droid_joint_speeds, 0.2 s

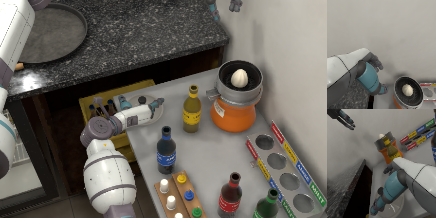R joints 84 -13 -92 93 -10 -68 145, 515 556 94, 14 89 -43, 99 -15 1, 85, tips 21 -14 152, 22 129 153, 8 54 93. L joints -8 107 47 80 94 -56 46, 800 653 393, 22 -31 -92, -83 -56 -1, 58, tips 21 -19 153, 30 -97 155, 6 -97 155. Torso joints 379. Camera 521 -435 1264, 5 63 -78, 100 -7 0

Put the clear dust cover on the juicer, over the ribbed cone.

[-0.08, -0.01, 0.05, -0.02, -0.05, 0.03, -0.07, 0.36, 0.001, 0.027, 0.005, 0.000, -0.044, 0.004, 0.000, 0.000, 0.000, 0.00, 0.00, 0.00, 0.00, 0.00, 0.00, 0.00, 0.51, 0.000, 0.000, 0.000, 0.000, 0.000, 0.000, 0.000, 0.000, 0.000, 0.001]
